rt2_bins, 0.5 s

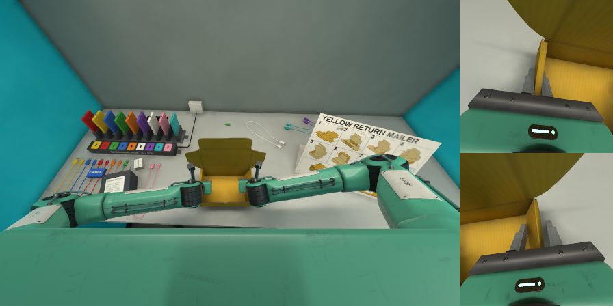R 454 -89 37, 59 2 -80, 2 -100 0, 38. L 447 131 24, 57 0 -82, 1 -100 0, 9. Base. Head 0 55. Camera 126 1 734, 57 0 -82, 0 -100 0

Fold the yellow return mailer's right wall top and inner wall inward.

0 128 126 120 127 128 128 237 128 128 128 128 128 128 237 128 128 128 128 128
